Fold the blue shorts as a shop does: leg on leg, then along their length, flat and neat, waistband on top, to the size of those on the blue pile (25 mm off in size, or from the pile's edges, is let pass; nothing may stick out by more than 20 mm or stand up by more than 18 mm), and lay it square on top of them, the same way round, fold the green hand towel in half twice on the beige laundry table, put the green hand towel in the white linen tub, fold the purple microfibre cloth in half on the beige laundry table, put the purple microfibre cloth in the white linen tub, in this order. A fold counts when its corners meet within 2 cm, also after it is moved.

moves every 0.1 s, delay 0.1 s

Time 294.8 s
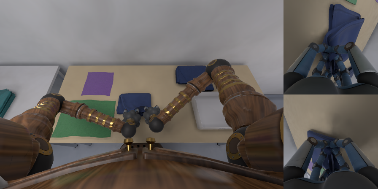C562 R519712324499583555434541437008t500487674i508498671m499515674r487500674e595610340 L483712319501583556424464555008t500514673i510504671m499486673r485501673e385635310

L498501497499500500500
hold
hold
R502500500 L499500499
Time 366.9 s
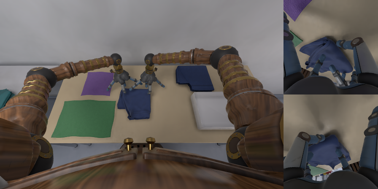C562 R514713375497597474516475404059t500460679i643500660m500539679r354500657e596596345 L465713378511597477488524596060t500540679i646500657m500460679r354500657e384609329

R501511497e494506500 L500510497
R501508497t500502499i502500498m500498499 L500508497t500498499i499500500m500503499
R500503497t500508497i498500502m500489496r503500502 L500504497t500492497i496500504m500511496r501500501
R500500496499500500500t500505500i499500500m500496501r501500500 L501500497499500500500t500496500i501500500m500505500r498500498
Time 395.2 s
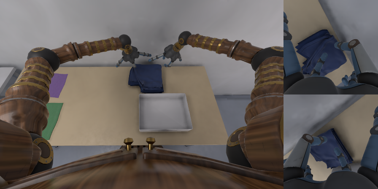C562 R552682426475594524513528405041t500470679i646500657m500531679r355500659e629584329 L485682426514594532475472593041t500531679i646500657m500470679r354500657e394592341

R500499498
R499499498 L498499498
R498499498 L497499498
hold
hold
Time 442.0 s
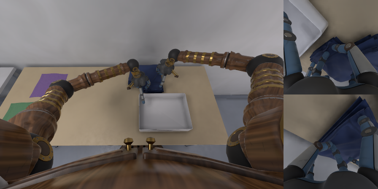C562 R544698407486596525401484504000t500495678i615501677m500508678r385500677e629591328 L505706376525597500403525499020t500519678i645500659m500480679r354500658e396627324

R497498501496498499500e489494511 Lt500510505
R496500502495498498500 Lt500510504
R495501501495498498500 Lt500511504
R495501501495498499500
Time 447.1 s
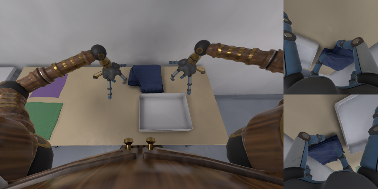C562 R570677378479598499408480465059t500460679i646500657m500539679r354500658e652575305 L458677372521598500408520533060t500540679i645500659m500460678r354500658e359606309

hold
L500499499
hold
hold
L500499499
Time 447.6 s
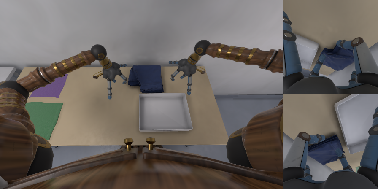C562 R571677378479598499408480465059t500460679i646500657m500539679r354500658e652575306 L458677372521598500408520533060t500540679i645500659m500460678r354500658e360606310

B500502500
B499506500
B498510500
B498515500
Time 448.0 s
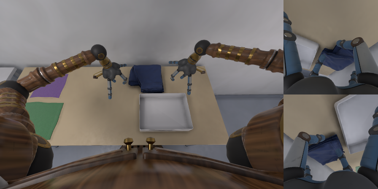C562 R570677378479598499408480465059t500460679i646500657m500539679r354500658e652575306 L458677372521598500408519533060t500540679i645500659m500460678r354500658e359606310

B497521500
B496526500
B495531500
B495535500
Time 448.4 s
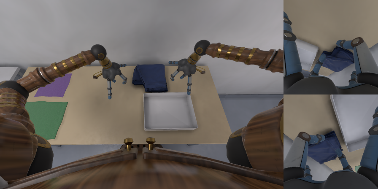C562 R570677378479598499408480465059t500460679i646500657m500539679r354500658e653575306 L458677372521598500408520533060t500540679i645500659m500460678r354500658e361606310

B494540500
B494544500
B493547499
B493551499
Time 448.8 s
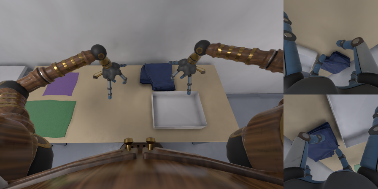C562 R570677378479598499408480465059t500460679i646500657m500539679r354500658e654575306 L458677372521598500408520533060t500540679i645500659m500460678r354500658e362606310

B492555500
B491558500
B491561500
B491564500
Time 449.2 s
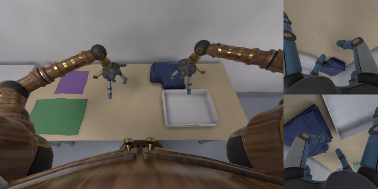C562 R570677378479598499408480465059t500460679i646500657m500539679r354500658e655575306 L458677372521598500408520533060t500540679i645500659m500460678r354500658e363606310

B490566500
L499500499 B490568500
B490569500
B490570500
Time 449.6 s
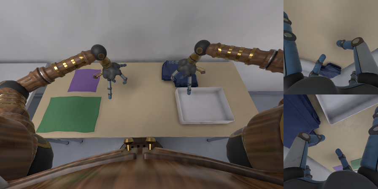C562 R570677378479598499408480465059t500460679i646500657m500539679r354500658e656575306 L458677372521598500408520533060t500540679i645500659m500460678r354500658e363606310

B489571500
B489572499
B489572499
B490571500
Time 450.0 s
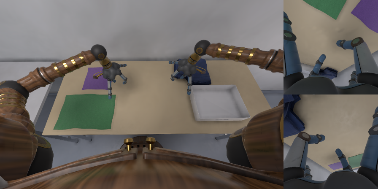C562 R570677378479598499408480465059t500460679i646500657m500539679r354500658e656575306 L458677372521598500408520533060t500540679i645500659m500460678r354500658e364606310

B490571500
B490570500
B490568500
B490566500
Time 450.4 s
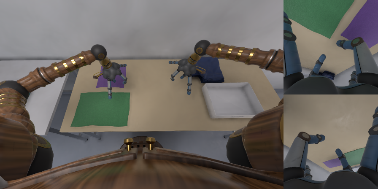C562 R571677378479598499408480465059t500460679i646500657m500539679r354500658e656575306 L458677372521598500408520533060t500540679i645500659m500460678r354500658e364606310

B490565499
B491562499
B491559500
B492556500
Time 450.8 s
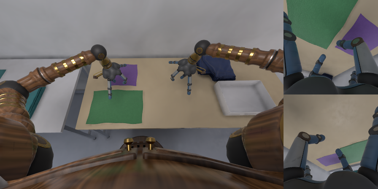C562 R571677378479598499408480465059t500460679i646500657m500539679r354500658e656575306 L458677372521598500408520533060t500540679i645500659m500460678r354500658e363606310

B492553500
B493549500
B493545500
B494541500
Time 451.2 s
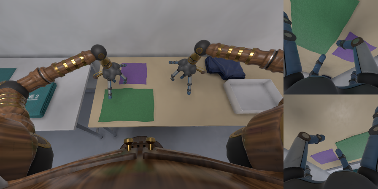C562 R571677378479598499408480465059t500460679i646500657m500539679r354500658e655575306 L458677372521598500408520533060t500540679i645500659m500460678r354500658e363606310

B495536500
B495532500
B496527500
B497522500
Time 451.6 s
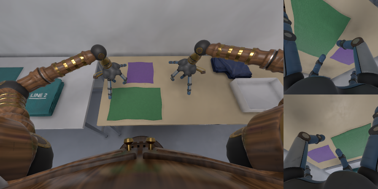C562 R571677378479598499408480465059t500460679i646500657m500539679r354500658e654575306 L458677372521598500408520533060t500540679i645500659m500460678r354500658e362606310

B497517500
B498513500
B499507499
hold
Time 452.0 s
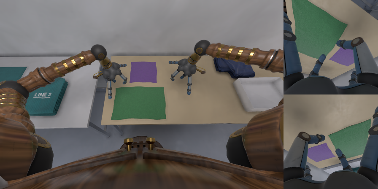C562 R571677378479598499408480465059t500460679i646500657m500539679r354500658e653575306 L458677372521598500408520533060t500540679i645500659m500460678r354500658e361606310

hold
hold
hold
hold
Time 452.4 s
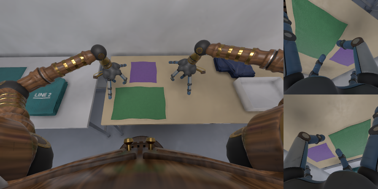C562 R570677378479598499408480465059t500460679i646500657m500539679r354500658e652575306 L458677372521598500408520533060t500540679i645500659m500460678r354500658e359606310

hold
R490499499500501499500 L497501493500499500500
R481499499 L496502488500497501500
R475500499500501499500 L495502486500497501500
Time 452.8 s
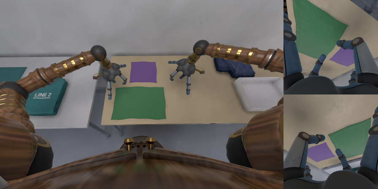C562 R568677378480598499408481466059t500460679i646500657m500539679r354500658e652575307 L457678370520598500407519532060t500540679i645500659m500460678r354500658e359607309

R474500500500502498500t500501500m500499500 L494503484500497501500i501500499
R473500500500502498500e483499522 L494504483500496502500t500497499m500504499r501500501
R472500500499501498500 L494504483500496502500t500499500m500501500r500500499
R470501500499501498500 L494505482500496501500t500497499i501500499m500505499r501500500
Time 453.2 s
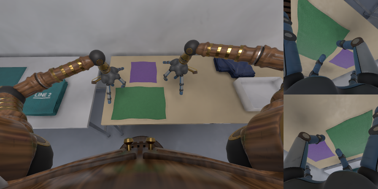C562 R557677379482598499407483468058t500461679i646500657m500539679r354500658e646576314 L455679364518598501405517526057t500538678i644500660m500462678r355500658e357608304

R469502499500502498500 L493505482500495501500t500500501i502500498m500500501r499500499
R468502499500502498500 L494506481500495502500t500498499i502500498m500503499r497500497
R467502499500502499500e475503523 L495506481500496502500t500501501i504500497m500498501r495500496
R466503500500502498500 L495507480499496502500r495500496
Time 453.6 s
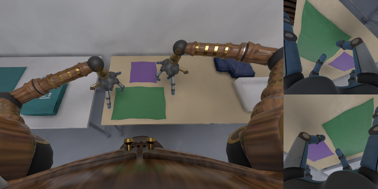C562 R543679379485599498405485471057t500461679i646500657m500538679r354500658e637577324 L452682356516599503403515520053t500537678i643500660m500464678r358500661e354611298

R466504500500502498500m500499500 L494508480499495502500i502500498m500499501r496500497
R465504499500502498500t500501500 L494509480500495502500
R465504499500502498500 L495509480500495502500
R464504499500502498500e465505522 L496509479500495502500
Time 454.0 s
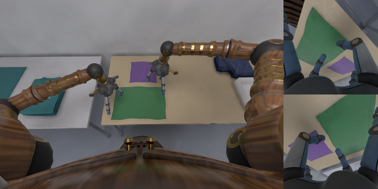C562 R528681380489599498404488474056t500462679i646500657m500538679r354500658e626579334 L450686348513599504402512512056t500538679i646500657m500462679r355500658e352613292

R463504499499502498500e464504521 L496509480500495502500t500499500
R463505499500502498500t500501500e465507518 L496509480500495502500
R464506498500503498500e465508516 L496510480500495502500
R463506498500503498500e464507515 L497511479500496502500
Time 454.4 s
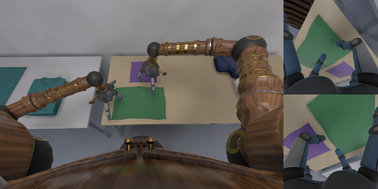C562 R511683380492600497403492478055t500463679i646500657m500538679r354500658e611582343 L448690339510599505401510504055t500537679i646500658m500463679r354500657e350616285

R462506498500502498500e461508514 L497511478500496502500t500499500m500501500
R462508498501502498500e459507513 L497511478500496502500
R462509499501502498500 L497512478500497502500
R463510499501502498500t500503499i498500502m500495499r502500501 L498513479501497502500
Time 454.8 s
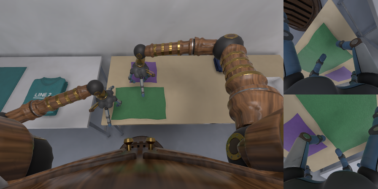C562 R494687380495600497402495482055t500463679i646500657m500538679r354500658e594584350 L446696330507600506400507498054t500537679i646500658m500463679r354500657e349619278

R464511498501502498500t500501500i500499500m500499500r500500499 L499513480501497502500
R464511498501502499500i500500499r499500499e460508505 L499513482500497502500
R465512498500502499500t500499501i501500499e458506504 L499514485500497502500
R467513499500502498500e459509501 L499514488501497501500
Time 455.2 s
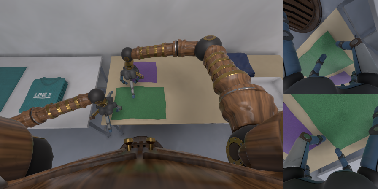C562 R478692380499600497401498485052t500464679i645500658m500536678r354500657e576588353 L445702322504600507400504493053t500536679i646500658m500463679r354500657e349621273

R469513499501502498500t500501500m500499500e461511499 L500514490501497501500
R471513498501502499500t500500499m500500501e465511497 L501514492500498501500
R473514498501502499500e465510496 L502514495500499501500
R476515498501502499500 L502514496
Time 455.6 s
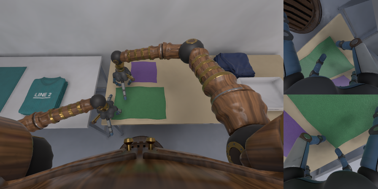C562 R464699380502600497401501488052t500464678i646500657m500536679r354500657e559592353 L444709319502600508401503490053t500536679i646500658m500463679r354500657e350624269

R479515498501502499500t500500501 L502514497
R481515498 L501513498
R483517498m500500499 L502512499
R485519499 L502507498
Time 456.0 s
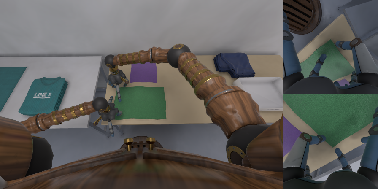C562 R455706380503600497401503490052t500464679i646500657m500536679r354500657e546597351 L445715318502600508401503490053t500536679i646500658m500463679r354500657e351626268

R487520498
R488519498e477509491
R490518498
R495510499
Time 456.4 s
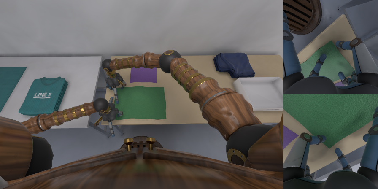C562 R448715380503600497401503490052t500464679i646500657m500536679r354500657e536602347 L445717318502600508401503490053t500536679i646500658m500463679r354500657e352627268

hold
hold
hold
hold
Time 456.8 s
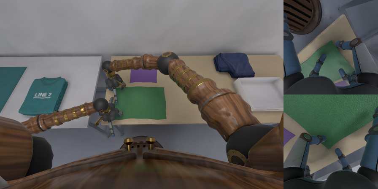C562 R447717380503600498401503490052t500464679i646500657m500536679r354500657e534604346 L445717318502600508401503490053t500536679i646500658m500463679r354500657e352627268

hold
R502499499 L501499500
R503499499 L502499500
hold
L502500499
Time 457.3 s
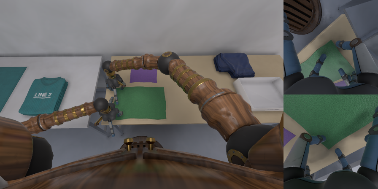C562 R448717380503600498401503490052t500464679i646500657m500536679r354500657e535604346 L445717318502600508401503490053t500536679i646500658m500463679r354500657e352627268

R501499499
hold
R500500499 L501500499
R500503500 L500504500
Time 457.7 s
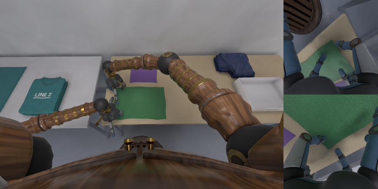C562 R448717380503600498401503490052t500464679i646500657m500536679r354500657e535604346 L445717318502600508401503490053t500536679i646500658m500463679r354500657e352627268

R500506500 L500508500
R500506499 L500507500
R500504498 L501504499
R501502499 L501503499
